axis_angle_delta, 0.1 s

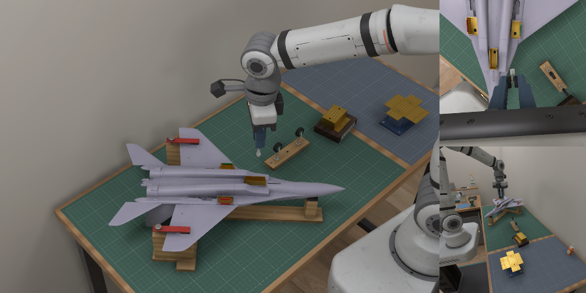R 393 226 211, 0 -2 -100, 88 -47 1, 15. Camera -315 817 1131, 57 -40 -72, -57 -82 0

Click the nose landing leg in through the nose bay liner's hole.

position: -1.7 3.0 -1.2; rotation: 0.10 0.02 -0.99 7.0; gripper: 0.0
